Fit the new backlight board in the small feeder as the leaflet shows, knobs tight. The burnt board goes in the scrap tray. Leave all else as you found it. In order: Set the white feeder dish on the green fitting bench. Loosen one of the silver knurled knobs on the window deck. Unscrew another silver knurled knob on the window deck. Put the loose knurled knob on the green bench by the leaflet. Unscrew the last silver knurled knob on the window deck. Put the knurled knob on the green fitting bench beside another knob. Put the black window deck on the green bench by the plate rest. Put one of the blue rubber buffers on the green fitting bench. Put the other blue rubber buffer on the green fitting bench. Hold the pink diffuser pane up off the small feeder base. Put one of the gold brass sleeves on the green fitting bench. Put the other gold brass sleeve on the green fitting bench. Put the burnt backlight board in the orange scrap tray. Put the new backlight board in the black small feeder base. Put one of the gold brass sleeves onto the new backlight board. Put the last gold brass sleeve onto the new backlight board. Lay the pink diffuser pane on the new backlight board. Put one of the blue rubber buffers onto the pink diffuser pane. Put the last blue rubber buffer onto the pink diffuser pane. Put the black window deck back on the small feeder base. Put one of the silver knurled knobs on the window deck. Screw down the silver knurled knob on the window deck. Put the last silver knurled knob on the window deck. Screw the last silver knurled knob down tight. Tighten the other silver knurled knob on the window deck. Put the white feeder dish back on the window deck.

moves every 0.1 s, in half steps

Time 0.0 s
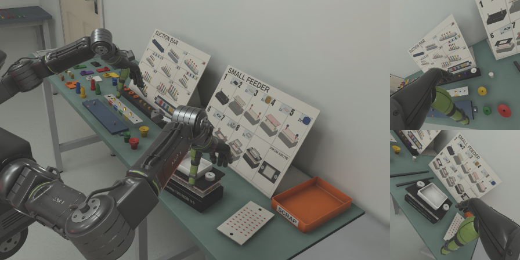C530 R506652453500600499556501583096t515488623i521606624m504606625r487607622l472604602e459619368 L443649567500600499444499417096t515512623i521394624m504394625r487393622l472396602e359632551

R497498499 L497498499
R497492499 L497494499
R498480501e500484500 L497480499e502482499
R498464501e500466500 L497464499e502466499
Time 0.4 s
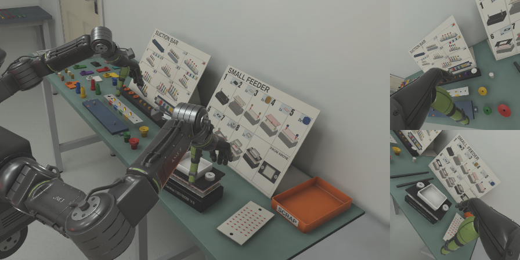C530 R507649453500600499556501583096t515488623i521606624m504606625r487607622l472604602e459618368 L443646567499600499444499417096t515512623i521394624m504394625r487393622l472396602e359631551

R498450501e500458500 L498450501e503454498
R497448499e501460502 L498450501e503454498
R497452499e500460500 L497452499e503456498
R497456499e500460500 L497456499e502458499
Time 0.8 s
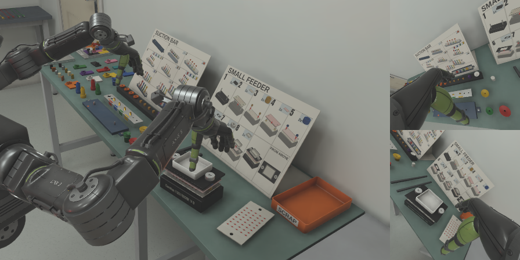C530 R507639453500600499556501583096t515488623i521606624m504606625r487607622l472604602e459609368 L443635567500600499444499417096t515512623i521394624m504394625r487393622l472396602e360621551

R497458499e500460500 L497458499e502460499
R497458499e500460500 L497458499e502460499
R498458501e500460500 L497460499e502460499
R498466501e499462498 L497468499e499466503
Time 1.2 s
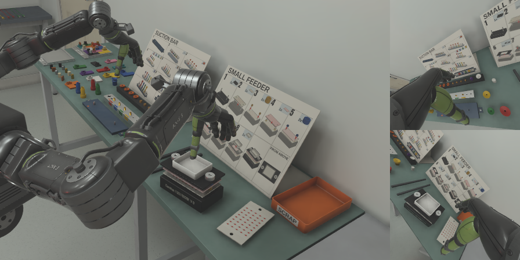C530 R507630453500600499556501583096t515488623i521606624m504606625r487607622l472604602e459600368 L443627567499600499444499417096t515512623i521394624m504394625r487393622l472396602e360612551

R497482499e499476498 L497482499e499478503
hold
hold
hold
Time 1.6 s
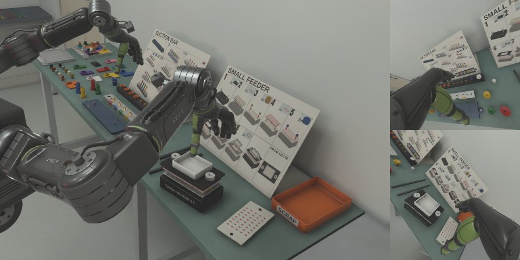C530 R507630453500600499556501583096t515488623i521606624m504606625r487607622l472604602e459597368 L443626567499600499444499417096t515512623i521394624m504394625r487393622l472396602e359610551

hold
R496496500 L484500501500502500500
L466506502500504500500
L445512503500506500500
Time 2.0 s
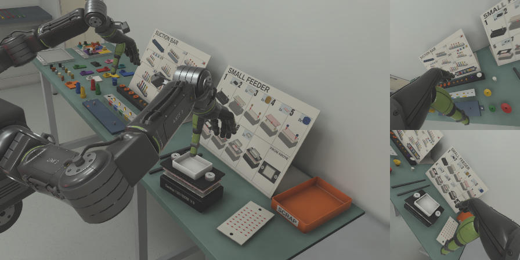C530 R507630453500600499556501583096t515488623i521606624m504606625r487607622l472604602e459597368 L439627567499600499443499418096t515512623i521394624m504394625r487393622l472396602e356611553

L428516505500508500500
L412522505500510500500
L403524503500512500500
L398526502500514500500
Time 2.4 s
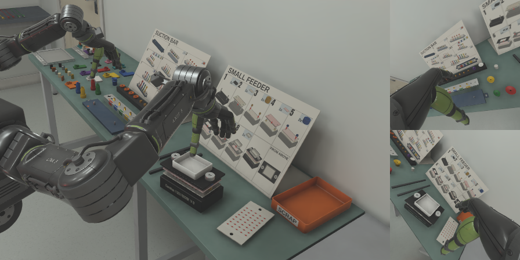C530 R506629453500600499556501583096t515488623i521606624m504606625r487607622l472604602e459597368 L420632568500600500436500423096t515512623i521394624m504394625r487393622l472396602e340618561

L396526503498514501500
L397526505498512501500e395526513
L399526504498512501500
L399526504498514501500
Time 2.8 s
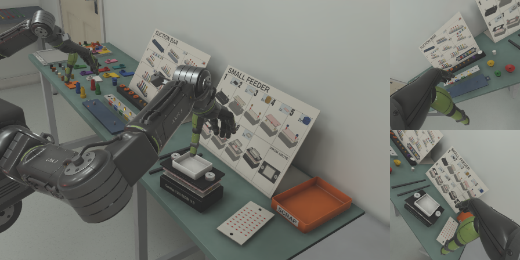C530 R506629453500600499556501583096t515488623i521606624m504606625r487607622l472604602e459597368 L401638569500600500430500428096t515512623i521394624m504394625r487393622l472396602e317625564

L397528505498514501500
L397528505498512501500
L397526505500512500500
L399526504500514500500
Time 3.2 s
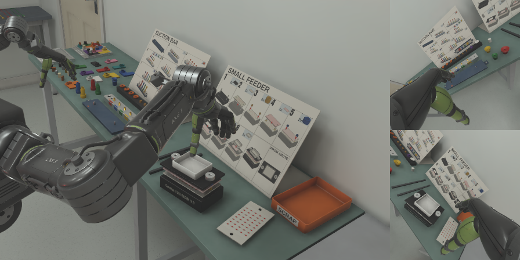C530 R506629453500600499556501583096t515488623i521606624m504606625r487607622l472604602e459597368 L377644570500600500423500436096t515512623i521394624m504394625r487393622l472396602e293631559

L399528504498514501500
L400528505498512501500
L400526505500512500500
L409524505500512500500
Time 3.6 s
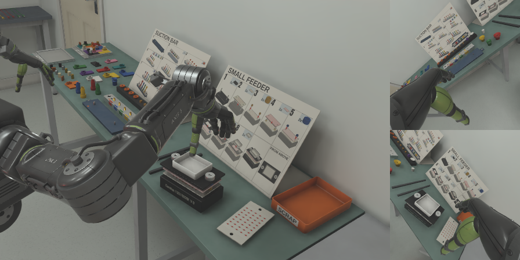C530 R506629453500600499556501583096t515488623i521606624m504606625r487607622l472604602e459597368 L358650571500600500418500443096t515512623i521394624m504394625r487393622l472396602e268630545

R500498500 L420520504498510501500
L439516505498506501500
L458512505500504500500
L480506503
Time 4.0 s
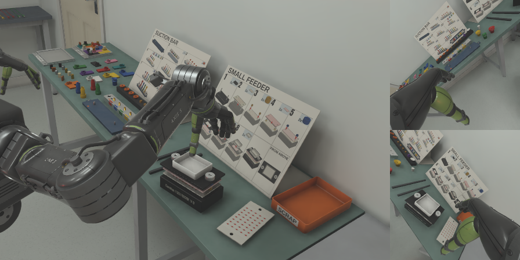C530 R506629453500600499556501583096t515488623i521606624m504606625r487607622l472604602e459597368 L343654572500600500415501448096t515512623i521394624m504394625r487393622l472396602e255623532

L494502501
hold
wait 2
R499502503
R499508506502502503500
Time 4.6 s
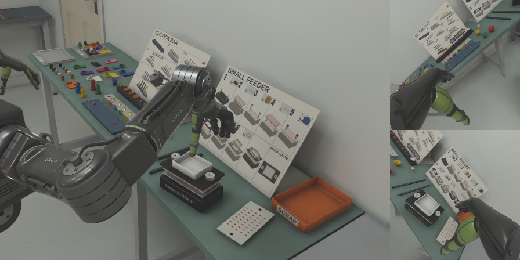C530 R506629453500600499556501583096t515488623i521606624m504606625r487607622l472604602e459597368 L343654571500600500415500448096t515512623i521394624m504394625r487393622l472396602e254622531

R496516509503502508500e513518502
R492524514505502511500e519528505
R490532522505504516500e525538506
R486540530504506518500e531546512
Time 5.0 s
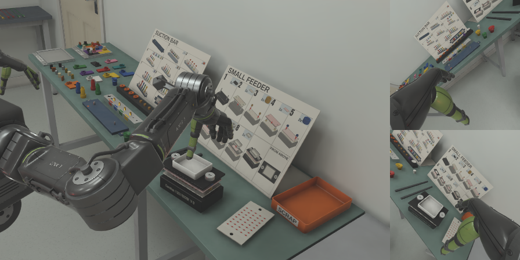C530 R504635456492600503558503581096t515488623i521606624m504606625r487607622l472604602e463602368 L343654571500600500415500448096t515512623i521394624m504394625r487393622l472396602e254622531

R479544539505504520500e535552518
R472548550505502523500e539556525
R464548560504502526500e545558538
R454548571503502524500e547562546
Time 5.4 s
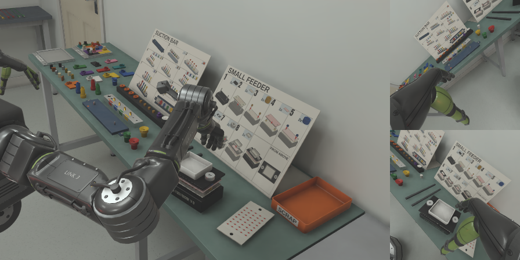C530 R498645466475597507559510580096t515488623i521606624m504606625r487607622l472604602e471614374 L343654571500600500415500448096t515512623i521394624m504394625r487393622l472396602e254622531

R445546579500500523500
R436538587499498522500
R425532591498496520500e546548582 Le498500501
R417526594496496517500e542534594
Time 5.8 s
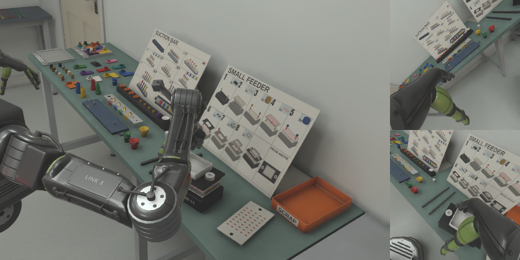C530 R484654484459591506556520581096t515488623i521606624m504606625r487607622l472604602e481627389 L343654572500600500415500448096t515512623i521394624m504394625r487393622l472396602e254622531

R408516594493494511500e538522603
R400512590491494505500e532516612
R396504583493492500500e523502617
R395498574492494495500e514488618
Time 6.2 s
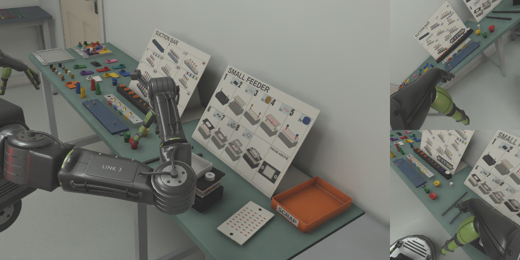C530 R463657504455589498551527582096t515488623i521606624m504606625r487607622l472604602e488630413 L343654572500600500415500448096t515512623i521394624m504394625r487393622l472396602e254623531

R396494567492494491500e507480618
R399494558493496485500e497466617
R405496547496496482500e487462609
R413492537498498478500e481452599
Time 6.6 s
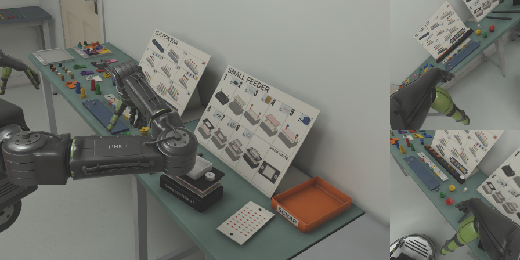C530 R441656517464593492551526582096t515488623i521606624m504606625r487607622l472604602e488624438 L343654572500600500415500448096t515512623i521394624m504394625r487393622l472396602e254622531

R422494529500498477500e472448592
R430494524504500476500e468448581
R438496517506500475500e466448570
R449496513505500478500e464450560
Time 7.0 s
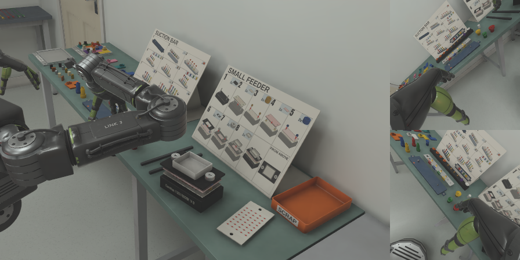C530 R427655523482598494554515583096t515488623i521606624m504606625r487607622l472604602e481612456 L343654572500600500415500448096t515512623i521394624m504394625r487393622l472396602e254622531

R459496509506500480500e463456551
R468498506507500481500e465464543
R474498504507500484500e471466532
R482496504504500488500e475472525
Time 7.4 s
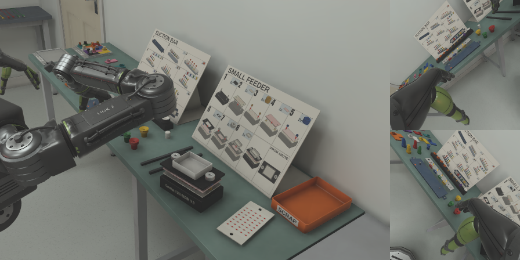C530 R420655525496600498556504583096t515488623i521606624m504606625r487607622l472604602e474604465 L343654572500600500415500448096t515512623i521394624m504394625r487393622l472396602e254622531

R488498500503500493500e482482516
R494498499502500496500e489490509
Re496498505
hold
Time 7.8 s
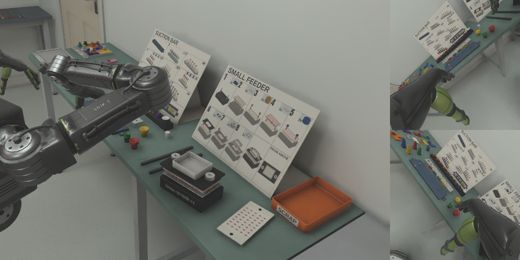C530 R418655526500600500556500583096t515488623i521606624m504606625r487607622l472604602e471601467 L343654572500600500415500448096t515512623i521394624m504394625r487393622l472396602e254622531

hold
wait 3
R501496497
hold
hold
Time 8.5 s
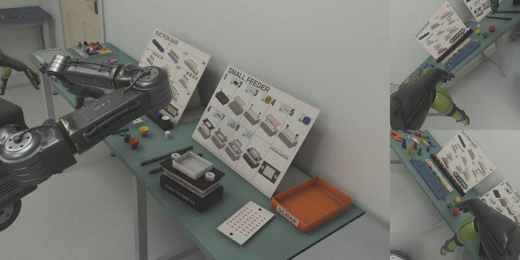C530 R418655526500600500556500583096t515488623i521606624m504606625r487607622l472604602e472601467 L343654572500600500415500448096t515512623i521394624m504394625r487393622l472396602e254622531

hold
B501497499
B502490497
R504498495 B505479494
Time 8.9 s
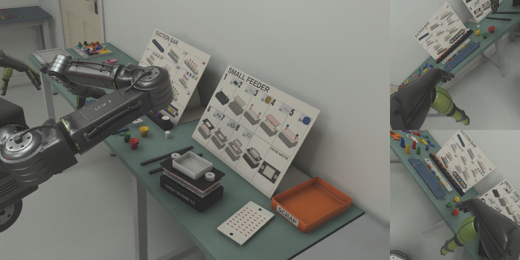C530 R420654524500600499556500583096t515488623i521606624m504606625r487607622l472604602e473601466 L345654571501600500414501448096t515512623i521394624m504394625r487393622l472396602e256622531

B507467491
R509500495 B510456488
B512448486
B513442485
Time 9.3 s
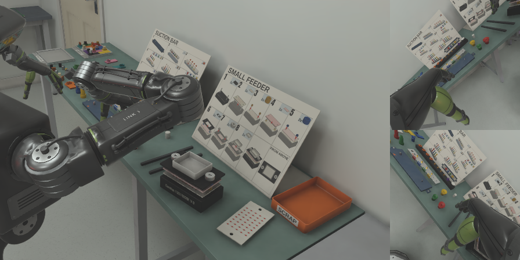C530 R443655514500600500559500581096t515488623i521606624m504606625r487607622l472604602e491601455 L370654564500600500412500452096t515512623i521394624m504394625r487393622l472396602e276623528

B513438483
B514435482
B514435482
B513437483
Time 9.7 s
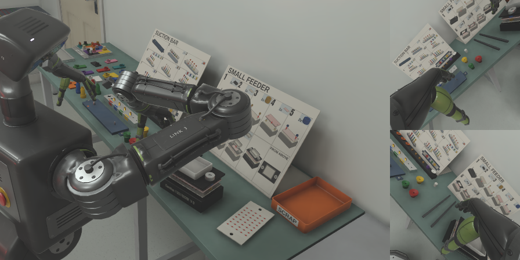C530 R473655499500600500563501577096t515488623i521606624m504606625r487607622l472604602e517601438 L403654552500600500410500456096t515512623i521394624m504394625r487393622l472396602e306622521

B512442484
B511448486
B510456488
B508466491
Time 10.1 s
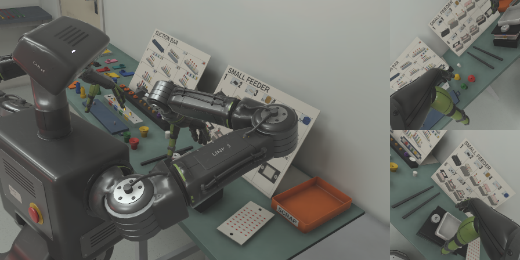C530 R495655486499600500566500575096t515488623i521606624m504606625r487607622l472604602e538601423 L427654542500600500408500460096t515512623i521394624m504394625r487393622l472396602e331622514

B506477494
B503488497
hold
hold
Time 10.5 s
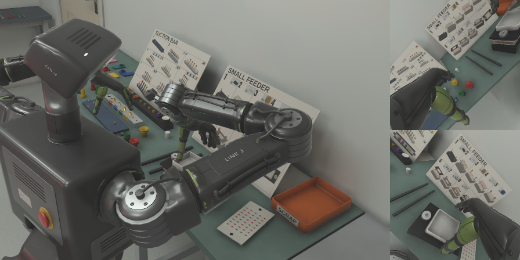C530 R499655483500600500567500574096t515488623i521606624m504606625r487607622l472604602e544601418 L432654540500600500408500461096t515512623i521394624m504394625r487393622l472396602e338622512

hold
hold
hold
hold
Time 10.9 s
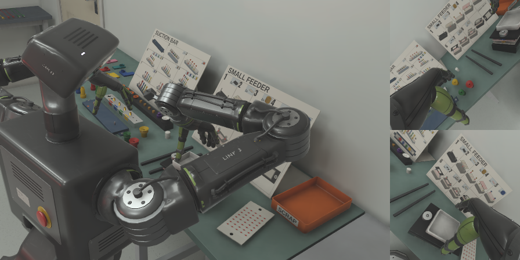C530 R499655483500600500567500574096t515488623i521606624m504606625r487607622l472604602e544601418 L432654540500600500408500461096t515512623i521394624m504394625r487393622l472396602e338622512

hold
hold
R497510499t500505501i500495501m500495500r500495500l500497502
R496524500
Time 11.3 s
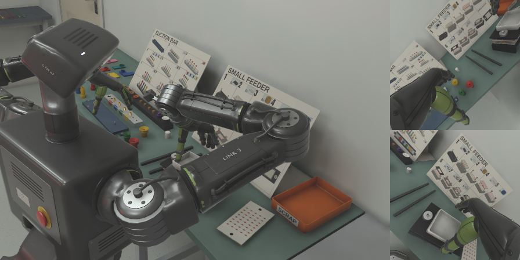C530 R499656484500600500567500574096t515491624i521602625m504604625r488604622l472603603e544602419 L432654540500600500408500461096t515512623i521394624m504394625r487393622l472396602e338622512

R494538499502502499500t500505501i500495501m500495500r500495500l500497502
R497542499t500505501m500499500r500497500l500497501
R501538497500500500500t500514502i500493501m500497500
R501528497t500505501i500498500m500499500
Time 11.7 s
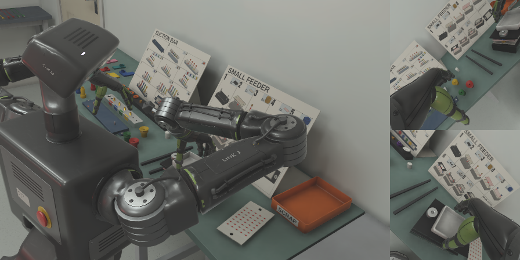C530 R498665484500600500567500574082t515501626i521596626m504600625r488600622l472599605e544607421 L432654540500600500408500461096t515512623i521394624m504394625r487393622l472396602e338622512

R501514497t500510501i500495501m500496500
Rt500493499i500503499m500499500l501498501
hold
Rt500492498m500501500
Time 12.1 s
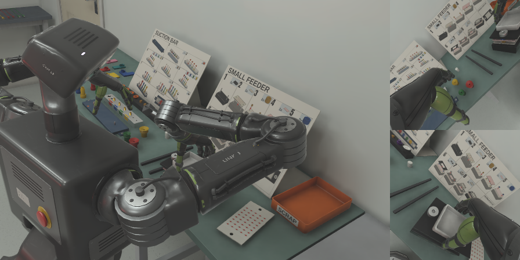C530 R498666484500600500567500574086t515497625i521598625m504598625r488600622l473597606e544608421 L432654540500600500408500461096t515512623i521394624m504394625r487393622l472396602e338622512

Rt500501499i500496500m500495500r500495500l500489504
Ri500494500l500485504
Rt500505500m500495500r500495500
Rt500505500i500495500m500495500r500495500
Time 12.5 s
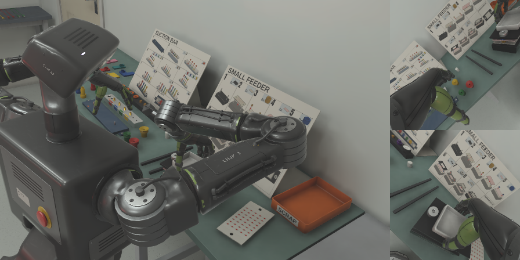C530 R498666484500600500567500574078t515500624i521592625m504593625r488594622l473583610e544608421 L432654540500600500408500461096t515512623i521394624m504394625r487393622l472396602e338622512

Rt500505500i500495500m500495500r500495500l500496500
Rt500505500i500499500m500495500r500495500
Rt500503500i500498500m500499500r500494500l500505500
Rt500510501i500495501m500498500r500499500l500508500
Rt500517500i500491500m500496499r500499500
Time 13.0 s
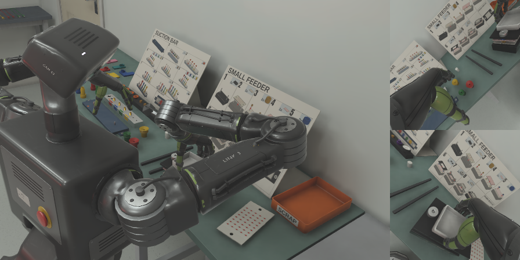C530 R498666484500600500567500574073t515503624i521591625m504591625r488590622l472586610e544608421 L432654540500600500408500461096t515512623i521394624m504394625r487393622l472396602e338622512

Rt501519500i500490501m500495500r500498500
Rl500499500
Ri500489500m500494500
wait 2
R501496497
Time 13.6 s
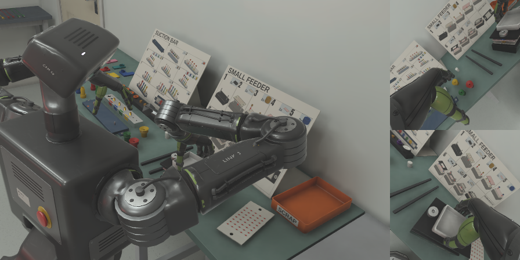C530 R498666484500600500567500574071t515504625i521590625m504591625r488591622l472587610e544608421 L432654540500600500408500461096t515512623i521394624m504394625r487393622l472396602e338622512

R501494497
R501490497
R501482497
R501474494
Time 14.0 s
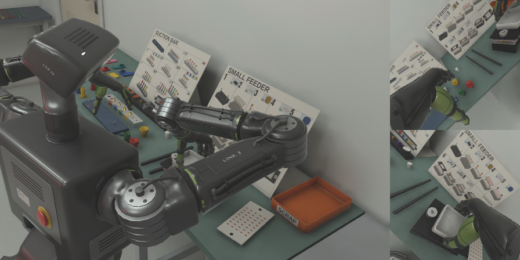C530 R498664484500600500567500574071t516504625i521590625m504590625r488591622l472587610e544607421 L432654540500600500408500461096t515512623i521394624m504394625r487393622l472396602e338622512

R510472489
R522474479
R546480460e527490437
R566488443e537496407
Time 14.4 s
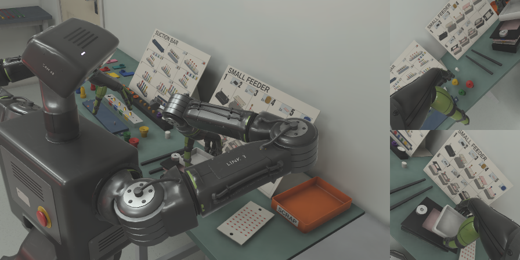C530 R503659479500600500567500574071t516504625i521590625m504590625r488590622l472587610e547605413 L432654540500600500408500461096t515512623i521394624m504394625r487393622l472396602e338622512

R577494431
R582498428t499518499
R584498427
R582498428
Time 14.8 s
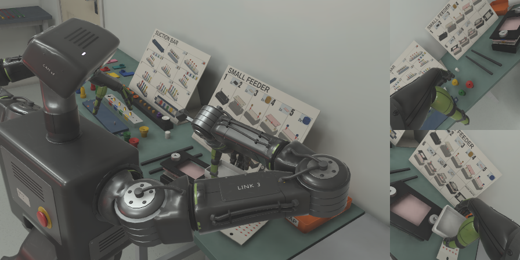C530 R523659463500600500567500574071t515504625i521590625m504590625r488590622l472587610e554609387 L432654540500600500408500461096t515512623i521394624m504394625r487393622l472396602e338622512

R582498428e499526365
R584498427e485524368
R584498427500498500500
R583498430
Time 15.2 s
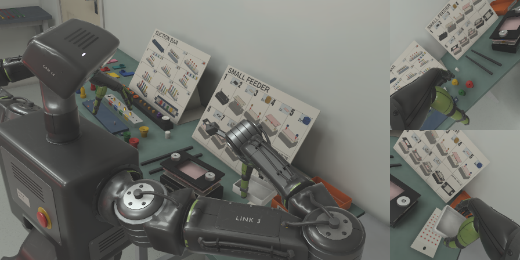C530 R541659447500600500567500575071t515504624i521590625m504590625r488590622l472587610e551615359 L432654540500600500408500461096t515512623i521394624m504394625r487393622l472396602e338622512

R583504430
R580512432
R567542445
R550574460
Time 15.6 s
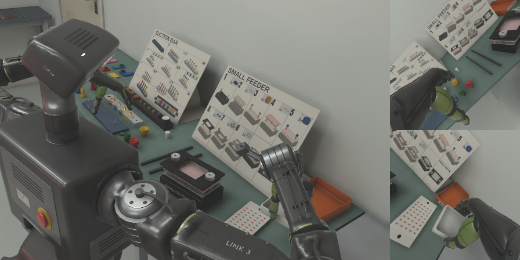C530 R556666434499600500566500575071t515504624i521590625m504590625r488590622l472587610e543622340 L432654540500600500408500461096t515512623i521394624m504394625r487393622l472396602e338622512

R532592476
R516592488
R506576494
R502556499
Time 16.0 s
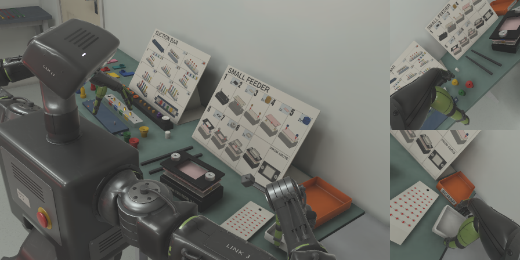C530 R560684431499600500566501575071t515504624i521590625m504590625r488590622l472587610e540625337 L432654540500600500408500461096t515512623i521394624m504394625r487393622l472396602e338622512

R500538500
R498526501
R500512500
hold
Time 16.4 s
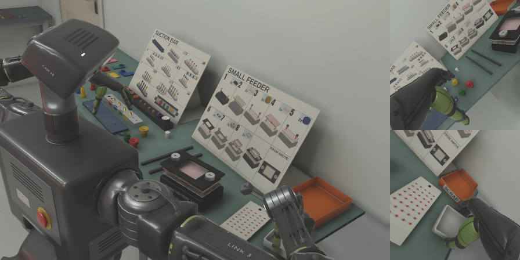C530 R560688431500600500566500575071t515504624i521590625m504590625r488590621l472587610e541626337 L432654540500600500408500461096t515512623i521394624m504394625r487393622l472396602e338622512

hold
Rt501519500r500497500
R500504500t501514500i499493500m500496500r500498500
Rt500505500i500498500m500499500r500499500
R500502500t500499500i500501500m500501500r500501500l500501500
Rt500497500i500503500m500503500r500504500
Rt500495500i500505500m500505500r500506500l500503499
Rt500492500i500509500m500508500r500508500l500511496
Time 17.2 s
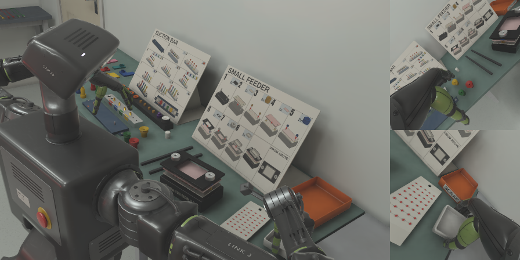C530 R560689431500600500566500575079t515500624i521593625m504593625r487594621l472588609e541626337 L432654540500600500408500461096t515512623i521394624m504394625r487393622l472396602e338622512

Rt500494500i500506500m500506500l500510496
Rt500498500l500507497
hold
R500492500
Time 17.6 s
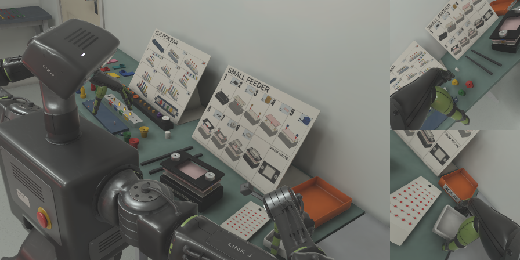C530 R560689431500600500566500575090t515495624i521599625m504599625r487599621l472598605e541626338 L432654540500600500408500461096t515512623i521394624m504394625r487393622l472396602e338622512

R500482500l500501500
R499472498
R499468498
R500478500
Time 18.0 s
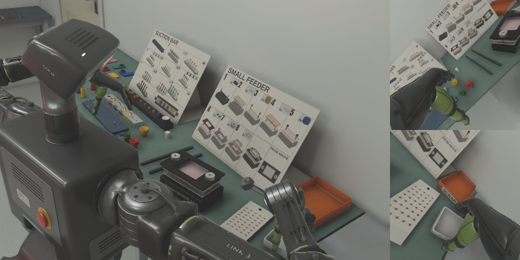C530 R560685431500600500566500575089t515495624i521599625m504599625r487599621l472599605e540625337 L432654540500600500408500461096t515512623i521394624m504394625r487393622l472396602e338622512

R500492500500500500500
hold
hold
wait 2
R499500503
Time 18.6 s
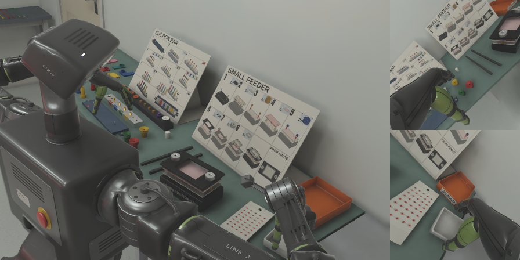C530 R560683431500600500566500575089t515495624i521599625m504599625r487600621l472598606e540625336 L432654540500600500408500461096t515512623i521394624m504394625r487393622l472396602e338622512

hold
hold
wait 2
Rt500498500i501502500m500501500r500492500l500499500
Rt501496500i502504500m501504500r500465493l502480505
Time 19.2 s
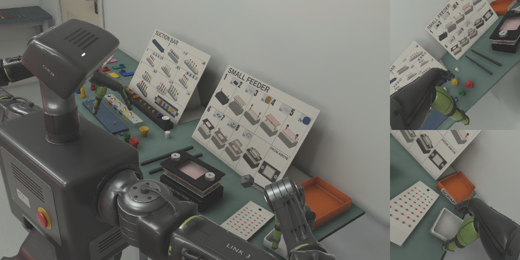C530 R560683431500600500566500575092t515494624i522601625m504600625r487594621l473596607e541625337 L432654540500600500408500461096t515512623i521394624m504394625r487393622l472396602e338622512

Rt501494499i502506499m502506500r502447471l505452494
Rt500495499i502504499m502506500r503454449l507446467
Rt500497499l504466452
Rr501495479l501493465
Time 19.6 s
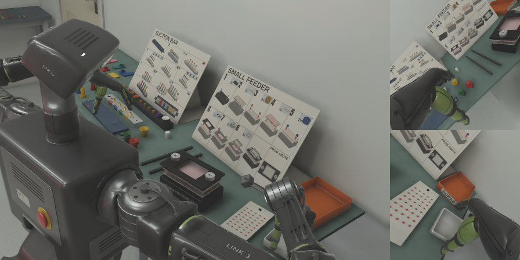C530 R560683431500600500566500575096t515488623i524605624m506606625r490540575l479537577e541625337 L432654540500600500408500461096t515512623i521394624m504394625r487393622l472396602e338622512

Rl500501485
Rr500500495l501500495
Rl500500496
R500498500t500506501i500496501m500497500
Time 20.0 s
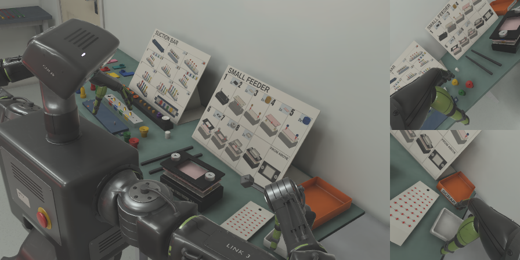C530 R560683431500600500566500575096t515488623i524605624m506606625r490540566l479539561e541625337 L432654540500600500408500461096t515512623i521394624m504394625r487393622l472396602e338622512

R500486500t500517501i500484501m500488500
R500470500
R495444503t500513500i500489500m500488500
R491422508500502500500t500514500i500489500m500488500
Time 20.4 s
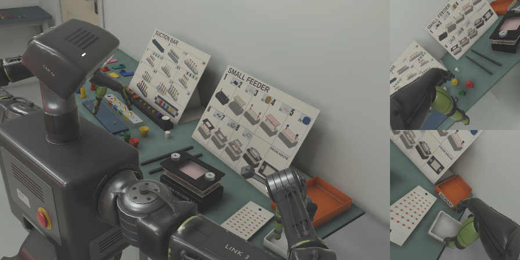C530 R559674432500600500567500574069t515506624i524589625m506592625r490540566l478539560e540625337 L432654540500600500408500461096t515512623i521394624m504394625r487393622l472396602e338622512

R477412519500508500500t500514500i500488500m500488500
R460414534500514500500t500507500i500488500m500488500e528472546
R438440552500520500500t500504500i500495500m500489500e543462577
R423472566499526498500i500496500m500495500e552456607
